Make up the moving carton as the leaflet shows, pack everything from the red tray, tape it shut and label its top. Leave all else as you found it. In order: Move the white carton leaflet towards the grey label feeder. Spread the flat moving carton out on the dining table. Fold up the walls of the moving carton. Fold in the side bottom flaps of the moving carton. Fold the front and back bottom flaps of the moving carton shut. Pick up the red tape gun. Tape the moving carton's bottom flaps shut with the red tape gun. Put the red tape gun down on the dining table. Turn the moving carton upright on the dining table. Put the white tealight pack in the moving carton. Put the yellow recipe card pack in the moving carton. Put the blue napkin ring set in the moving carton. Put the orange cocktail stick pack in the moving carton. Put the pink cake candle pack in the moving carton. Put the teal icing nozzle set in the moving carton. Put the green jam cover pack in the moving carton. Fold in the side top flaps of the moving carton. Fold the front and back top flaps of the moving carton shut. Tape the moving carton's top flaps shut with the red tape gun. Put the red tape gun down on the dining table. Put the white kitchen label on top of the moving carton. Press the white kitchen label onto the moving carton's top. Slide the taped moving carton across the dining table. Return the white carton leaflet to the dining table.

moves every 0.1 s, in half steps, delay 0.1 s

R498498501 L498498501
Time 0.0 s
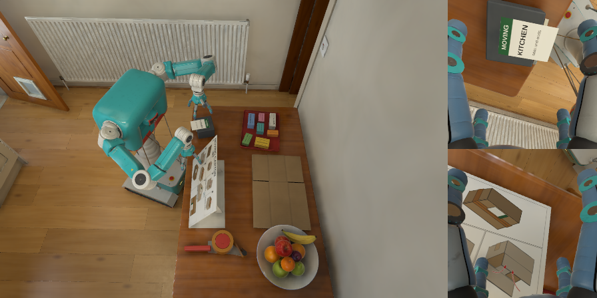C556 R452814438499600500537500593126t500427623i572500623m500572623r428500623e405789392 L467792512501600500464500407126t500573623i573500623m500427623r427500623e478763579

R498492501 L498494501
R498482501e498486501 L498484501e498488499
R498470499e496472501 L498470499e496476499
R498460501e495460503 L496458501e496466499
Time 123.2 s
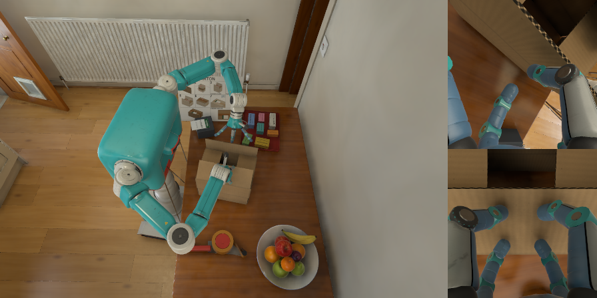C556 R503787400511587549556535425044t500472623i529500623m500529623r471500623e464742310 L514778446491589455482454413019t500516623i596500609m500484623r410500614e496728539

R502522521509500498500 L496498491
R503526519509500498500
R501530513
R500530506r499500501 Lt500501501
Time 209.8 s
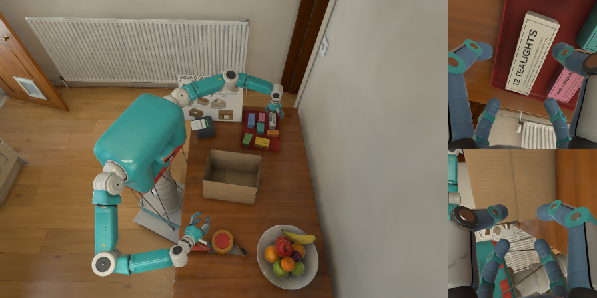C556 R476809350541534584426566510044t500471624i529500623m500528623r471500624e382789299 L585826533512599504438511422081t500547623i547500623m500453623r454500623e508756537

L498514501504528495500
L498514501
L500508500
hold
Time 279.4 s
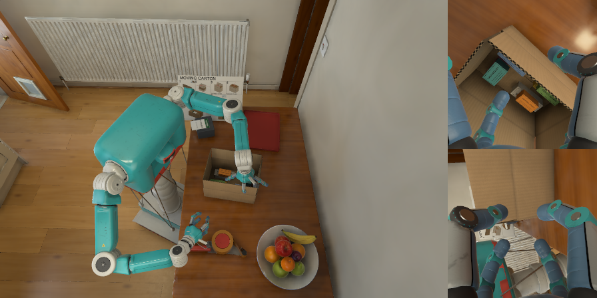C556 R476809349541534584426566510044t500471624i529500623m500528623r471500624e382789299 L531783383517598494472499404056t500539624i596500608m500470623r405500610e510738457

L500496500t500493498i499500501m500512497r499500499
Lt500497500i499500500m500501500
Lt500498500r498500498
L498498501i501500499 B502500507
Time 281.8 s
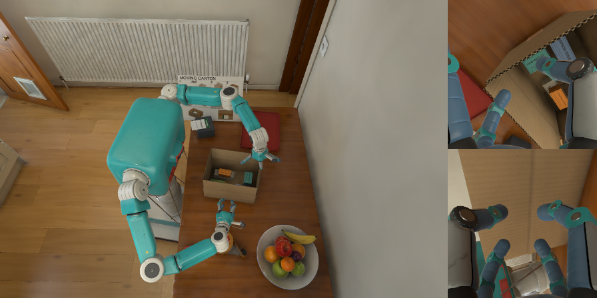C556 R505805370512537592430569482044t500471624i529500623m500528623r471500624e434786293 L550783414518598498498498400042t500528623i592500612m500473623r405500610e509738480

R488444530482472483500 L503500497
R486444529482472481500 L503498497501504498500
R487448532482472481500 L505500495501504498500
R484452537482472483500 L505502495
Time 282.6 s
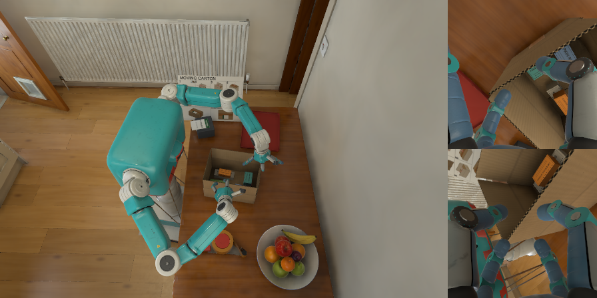C556 R499787384490559580463572442044t500471624i529500623m500528623r471500624e450774297 L552784413520598497493499400042t500528623i592500612m500473623r405500610e508739478

R466492549482472481500 L505500495501504498500
R464494550484472481500 L504500495501504498500
R462494550484472483500 L503500497
R460496549482474483500 L503500497501504498500
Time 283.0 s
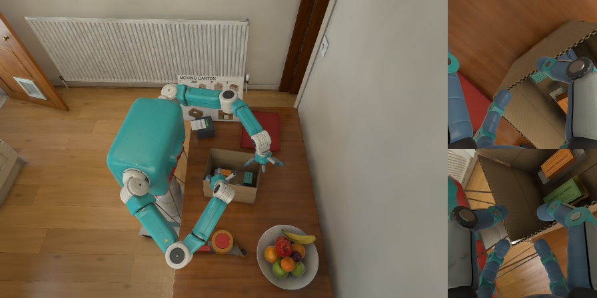C556 R491786395483571568487567427044t500471624i529500623m500528623r471500624e460769303 L554785412521598497490499401042t500528623i592500612m500473623r405500610e508739476

R460496549482474483500 L505500495
R460496549482472483500 L505500495499504498500
R460498549482472483500 L505500497
R458498549482472481500 L505500497501502498500
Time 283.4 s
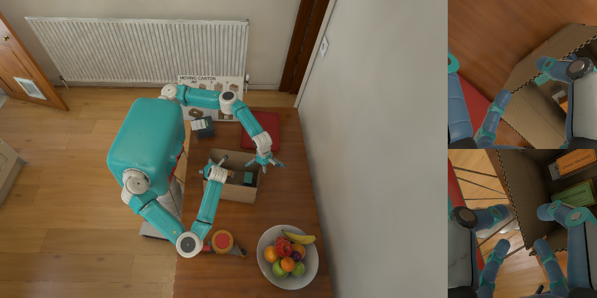C556 R483786405480582554511556418044t500471624i529500623m500528623r471500624e470764312 L555786411522597497487499401042t500528623i592500612m500473623r405500610e507739475

R458498547484472481500 L503500497501504498500
R458498547484472483500 L504500495
R458498549482474483500 L505500497501504498500
R458498549482474483500 L505500497
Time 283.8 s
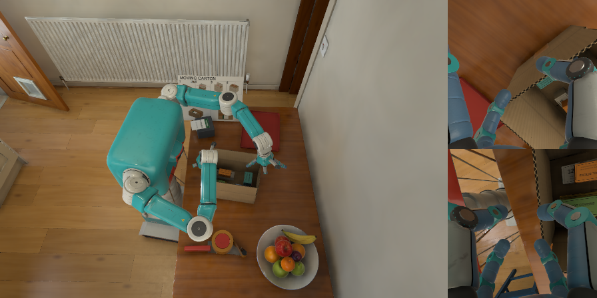C556 R474786415482591538536542417044t500471624i529500623m500528623r471500624e479758326 L557786410523597496485500401042t500528623i592500612m500473623r405500610e507740474

R459498543484474483500 L503500497501504498500
R474496526491484489500 L501498496
R491496510
hold
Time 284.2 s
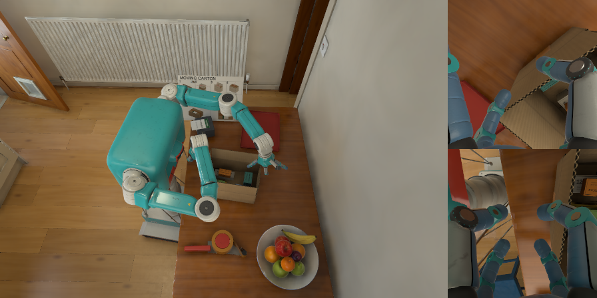C556 R467786423487596525554528420044t500471624i529500623m500528623r471500624e485751341 L558787409524597496482500402042t500528623i592500612m500473623r405500610e507740472

R498498499
hold
hold
hold
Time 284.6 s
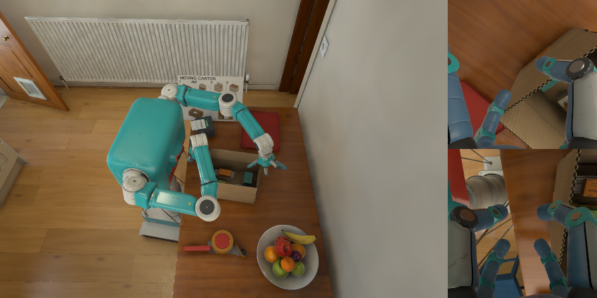C556 R467786423487596525554528420044t500471624i529500623m500528623r471500624e485751341 L558787409524597496482500402042t500528623i592500612m500473623r405500610e506740472

R498498501 L498496501
hold
hold
hold
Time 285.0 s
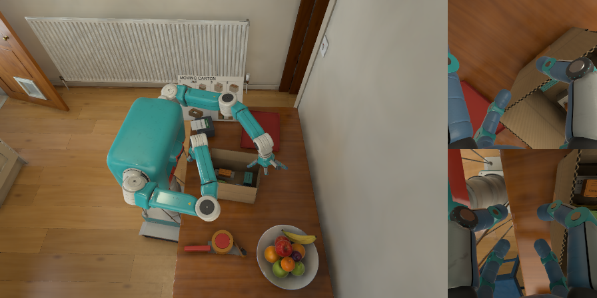C556 R467786423487596525554528420044t500471624i529500623m500528623r471500624e485751341 L558787409524597496482500402042t500528623i592500612m500473623r405500610e507740473

R498524499 L498522499
R498552499 L498548499
R503560497 L494556500
R511554497 L487546501
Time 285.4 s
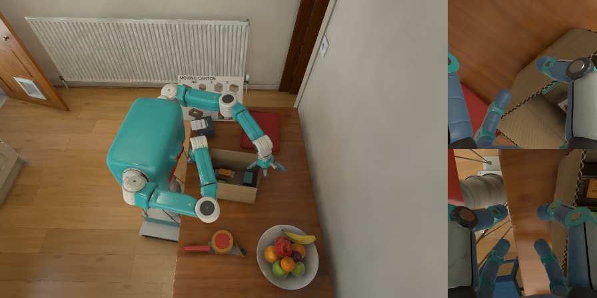C556 R467794423487596525554528420044t500471624i529500623m500528623r471500624e485756340 L558794409524597496482500402042t500528623i592500612m500473623r405500610e507745473

R522538496 L479532502
R531520494 L470518504499500502500
R540506490500500494500m500501500 L458510509500500506500
R546500490497500487500 L451506512502500509500
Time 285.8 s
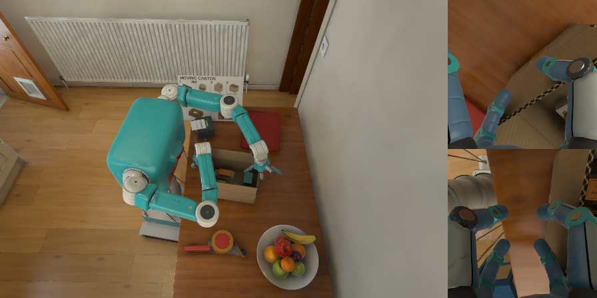C556 R473801422487596525554528420043t500471624i529500623m500527623r471500624e484760338 L552801410523597496482500402042t500528623i592500612m500473623r405500610e509747478

R551500489498500479500 L449510513503500511500
R553506488497500474500m500503500 L447518512502500515500
R551518487496500478500 L449526511502498515500
R547528488498500485500m500506501 L456534511502498515500
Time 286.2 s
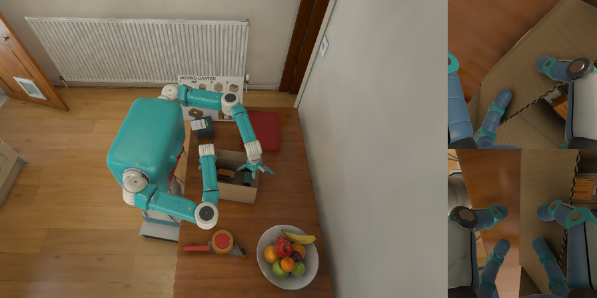C556 R482803420500597523557519420040t500471624i529500623m500525622r471500624e484758336 L543803412516599497482500402041t500528623i592500612m500473623r405500610e509748481

R541538488m500507502 L462540510502500515500m500498500
R534544489m500508502 L469546508504500516500
R523550492m500509503 L479552507504500516500m500497501
R514546494m500510503 L488550505503500513500m500497501
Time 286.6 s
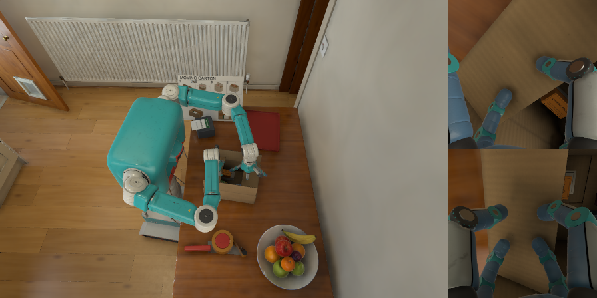C556 R492812417506597522558514420040t500471624i529500623m500524622r471500624e482763334 L535813414504600499483500402041t500528623i592500612m500473622r405500610e510755482

R505530497m500511503 L493532504502500509500m500497501
R500502500m500511502 L498508501
R501460498502500499500m500506501 L498476499500500500500
R503422497507500498500 L500446500498500499500
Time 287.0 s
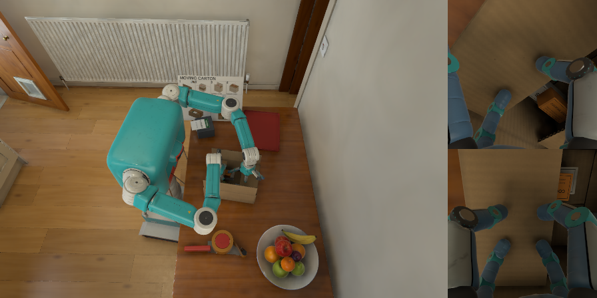C556 R493816416506597522558514420048t500471624i529500623m500532624r471500623e482764333 L534818415499600500483500402042t500528623i592500612m500473623r405500610e509756482

R502404494513500497500m500502501 L498432501494500500500
R503404488519498499500 L492434506491500502500m500498501
R508414469521498499500m500496499 L480440511489500501500
R515428446521500498500m500494499 L468448518489500501500t500495500m500504500
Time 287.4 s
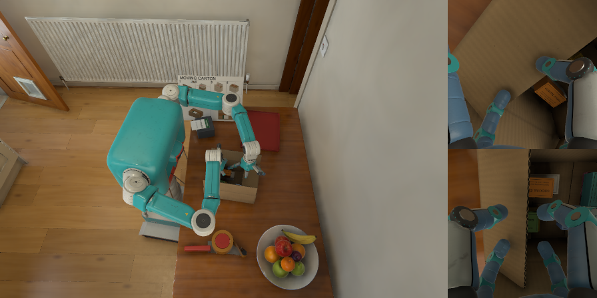C556 R495796414508594533559522422050t500471624i529500623m500535625r471500623e479757325 L533805415498600495483495402044t500528623i592500612m500471624r405500610e511750487

R518456426523500498500m500495499 L454468525489500501500t500488500m500513500
R522482413523500498500m500497499 L447490529489500503500t500488500m500513500
R523496407521500498500 L448512529489500503500t500498499m500506499r499500499
R524500405521498498500 L453528527489500501500t500489495i503500498m500516492r500500499
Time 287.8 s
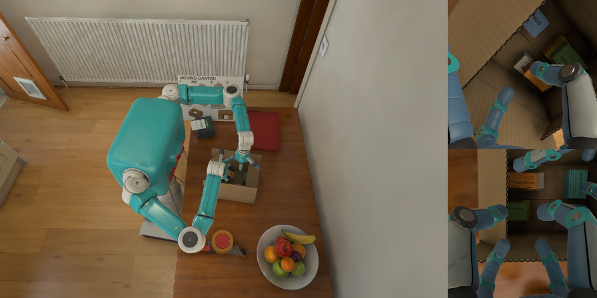C556 R499788398510587548559534427045t500471624i529500623m500529623r471500623e465760306 L523800421497599487483486402023t500517623i592500612m500481624r405500610e511750500

R523508407521498498500 L468544518489500501500t500497500i504500496m500505499r499500499
R523522415521500498500 L483556508491500502500t500491496i503500498m500513494r499500499
R519550451515500498500 L493562502t500484490i498500501m500524484r501500500
R514570487509500498500 L498562501t500477483i495500504m500531474r504500503
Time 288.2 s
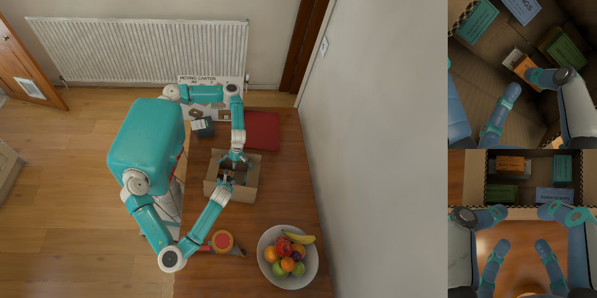C556 R504792379511578562560544433044t500471624i529500623m500529623r471500623e450767295 L517811424497598480483480404003t500509620i596500609m500493619r406500611e510758506

R508550502 L499556502t500486491i495500504m500519486r506500504
R501516502 L499548502t500492495i495500504m500510493r508500506
L498544501t500509505i501500499m500486508r495500496
L498542499t500509504i503500497m500486507r492500494
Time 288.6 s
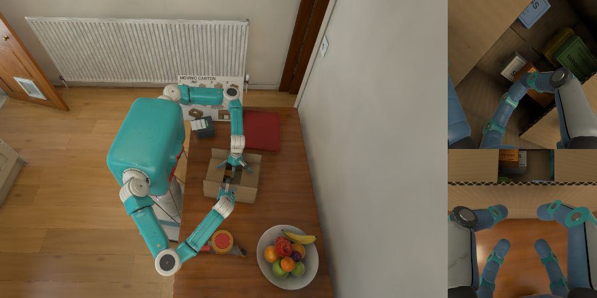C556 R506801379511576563561545435044t500471624i529500623m500529623r471500623e449771296 L517821424497598480483479404000t500506619i593500611m500498616r413500616e510764506

R500498500 L500530500i504500497r492500493
Lr494500494
Lm500498501r494500494
Lr493500493
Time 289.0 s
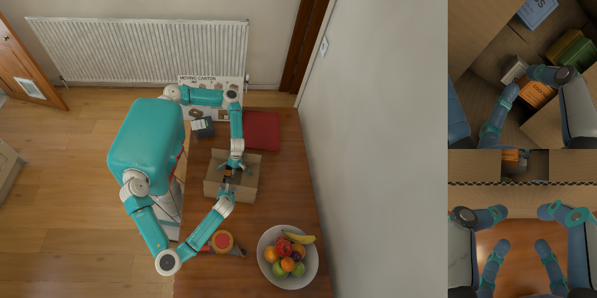C556 R506801379511577563560545435044t500471624i529500623m500529623r471500623e449771296 L517826424497598480483479404016t500515623i596500609m500486623r408500612e509765505

Li503500497
Lt500499500m500501500r494500495
R500498500 Li501500499r495500496
R502498501 Lr498500498
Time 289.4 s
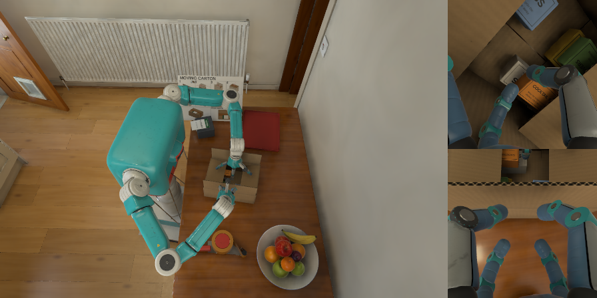C556 R506801379511577563560545435044t500471624i529500623m500529623r471500623e449771296 L517826424497598480483479404016t500514623i596500609m500485623r401500606e509766505

Lm500501500r498500498
Li501500499
Lr498500498
Lr501500500
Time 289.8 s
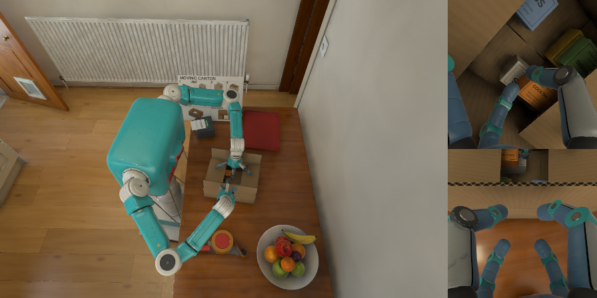C556 R506801379511577563560545435044t500471624i529500623m500529623r471500623e449771296 L517826423497598480483479404015t500514623i595500610m500486623r399500603e509766505

Lr502500502
Lr504500504
R500498506 L499504502500500500500
R503498519 Li502500498r504500504
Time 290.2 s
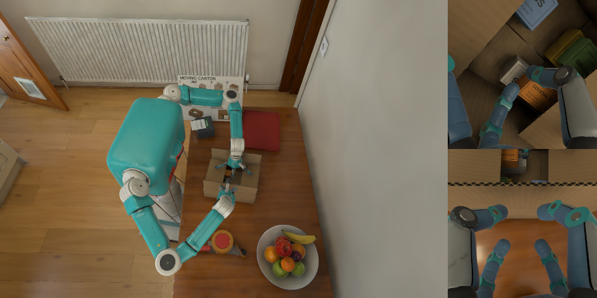C556 R506801379511577563560545435044t500471624i529500623m500529623r471500623e449771296 L517825424496598480483479404015t500514623i595500610m500486623r400500604e509766505

R505496528e520496512 Li502500498
R504496530498500501500 Lr504500504
R503496528496500501500 Li502500497
R503500528494500500500 Li502500497r505500504
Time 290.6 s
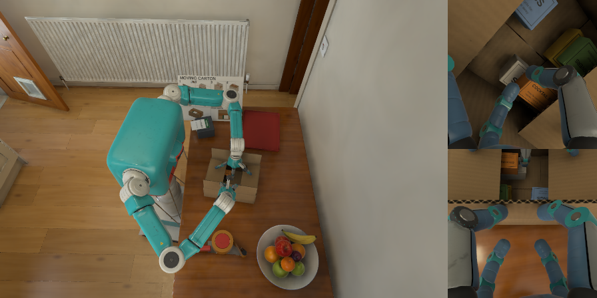C556 R507801385511577562560545434044t500472623i529500623m500529623r471500623e455770299 L517826424496598479483479404015t500514623i596500609m500486623r401500605e509766506

R505502528491500502500 Li502500497
R504504530491500502500 Li501500497r505500504
R504508530491500502500t500498500 Li501500497r505500504
R504510530491500502500 Li501500497r506500504
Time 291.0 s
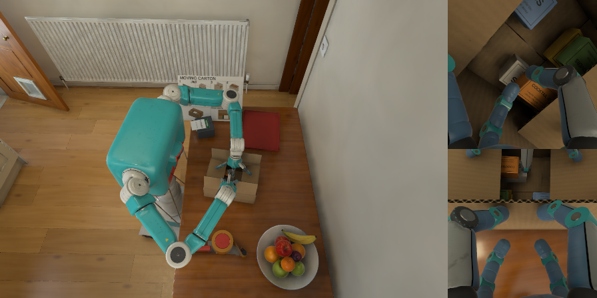C556 R508801390510581558560542432043t500473623i529500623m500529623r471500623e459770303 L517826424496598479483479404015t500514623i596500609m500486623r402500607e509766506

R505514528491500502500t500497501 Li501500497r506500504
R505520528491500502500 Li501500497r505500503
R503524526489502501500t500497501 Li501500496r505500503
R502526521489502501500t500497501 Li501500496r502500501
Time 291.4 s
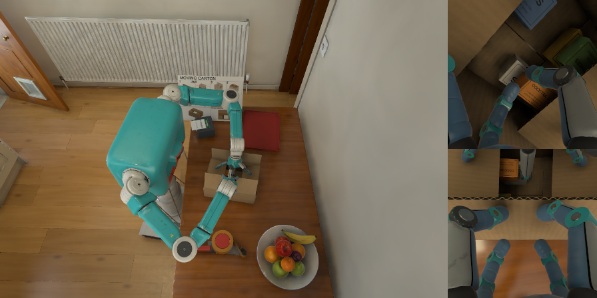C556 R509804396509584553560538429043t500472623i528500623m500529623r471500623e466770309 L516826424496598479483479404015t500514623i596500609m500486623r404500608e509766506

R502522515491500502500 Li502500495
R500514508 Li503500495
Rt500498501 Li504500494
Li504500493r501500501
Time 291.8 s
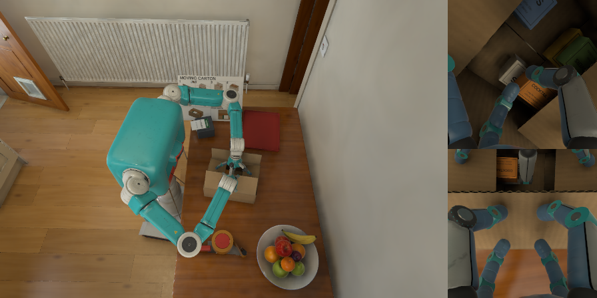C556 R510807398508587549559536427044t500471623i529500623m500529623r471500623e467770311 L516826424496598479483479404015t500514623i596500608m500486623r405500608e509766506

Li505500493
R497504495500500500500t500498502 Li505500492r501500501
R497502489502500499500 Li506500491
R497500487 L502478501t500502500i506500491m500498500r502500502
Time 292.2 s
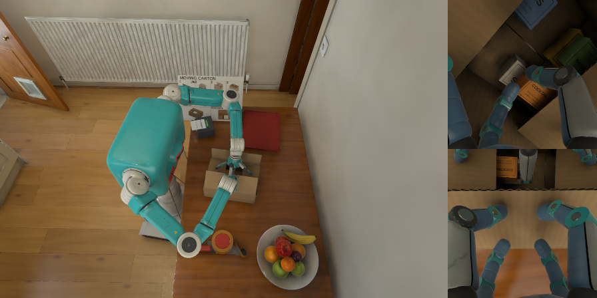C556 R509808397509586550559536428045t500470624i529500623m500529623r471500623e467770311 L517826424496598479483479404015t500514623i598500607m500486623r403500607e509766506

L501436502i506500490
L501406502i506500491r503500503
Rt500501500 L501396502i501500497r502500502
R497504503t500501499 L499394502498500501500i496500504r499500500
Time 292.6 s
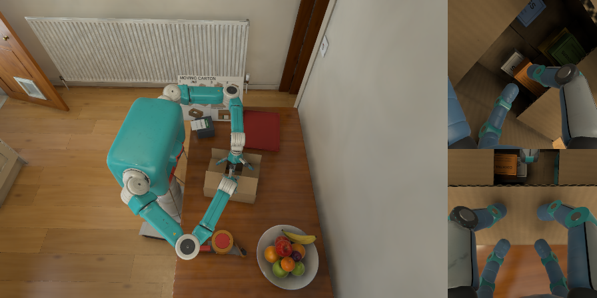C556 R509807396509586551559536428046t500470624i529500623m500529623r471500623e466771309 L517809424497598479483479404018t500516623i602500602m500485623r406500610e510756506

R498510508496500501500 L501394504493500502500i495500505
R500514515493500502500t500501499 L502406523489500501500i497500503r498500499
R502516517491500502500 L508428554485500502500
R501514513 L511454580482500504500i501500499
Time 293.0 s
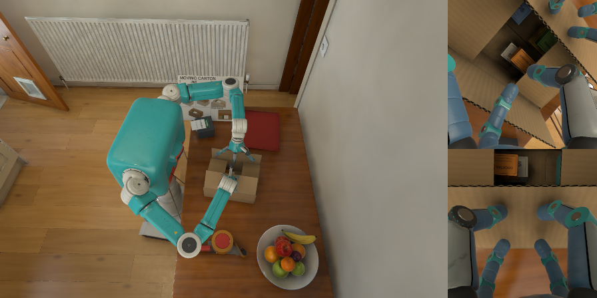C556 R509809398508587549559535427045t500471623i529500623m500529623r471500623e467771311 L517791427496596473483473405018t500516623i595500610m500484623r404500609e510749510

R500508506496500499500 L516480593484500504500i502500498
L513502597484500504500
L510522594482500504500
L504548569485500502500r498500498
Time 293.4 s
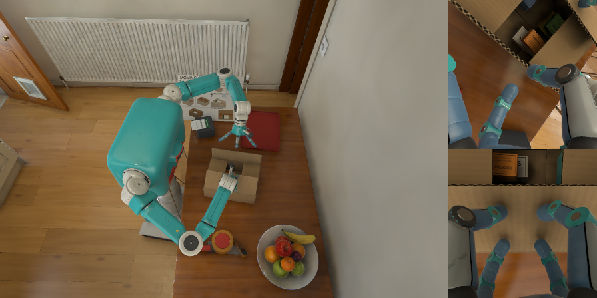C556 R510810399508588547559534427045t500471623i529500623m500529623r471500623e468771313 L521789450493591460484459410018t500516623i595500610m500484623r405500610e500752538

Rt500501501 L495576534487500503500
L492570508491500502500
L494536500
hold
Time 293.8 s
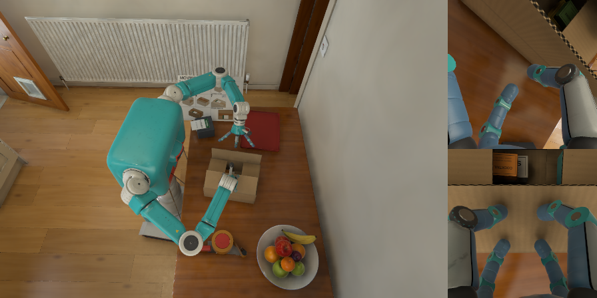C556 R510810399508588547559534427044t500471623i529500623m500529623r471500623e468771313 L520802454492588454485453413018t500516623i595500610m500484623r405500610e495759544

hold
Rt500501500
hold
hold
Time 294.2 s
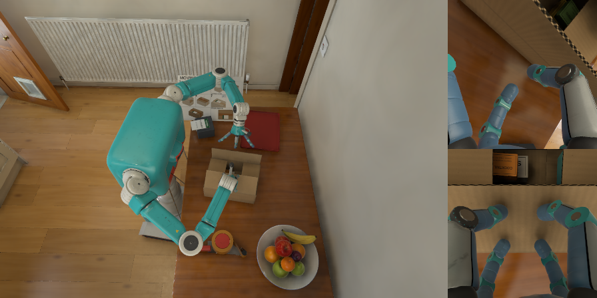C556 R510810399508588547559534427044t500471624i529500623m500529623r471500623e468771313 L520802454492588454485453413018t500516623i595500610m500484623r405500610e495760544

L502498501
hold
Rt500501499 L500498500
hold
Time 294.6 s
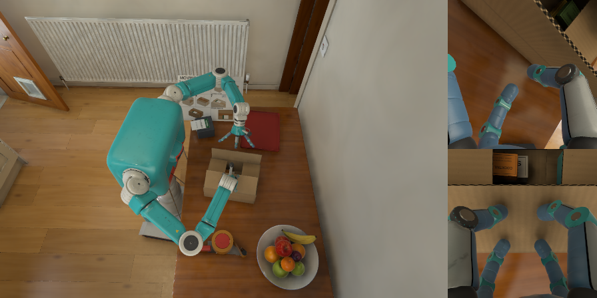C556 R510810399508588547559534427044t500471623i529500623m500529623r471500623e468771313 L520802454492588454485453413018t500516623i595500610m500484623r405500610e495760544

hold
L494498478
L491498456
L490496452
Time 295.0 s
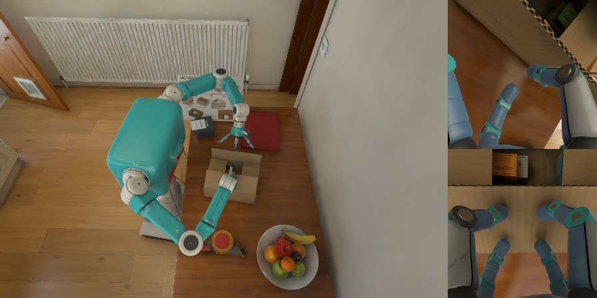C556 R510810399508588547559534427044t500472623i529500623m500529623r471500623e468771313 L519802449492588454485453413018t500516623i595500610m500484623r405500610e498760541

R499504502 L493496459
R499504504t500501501 L492498462
R498504506 L492502461t500501501
Rt500500501 L491508458
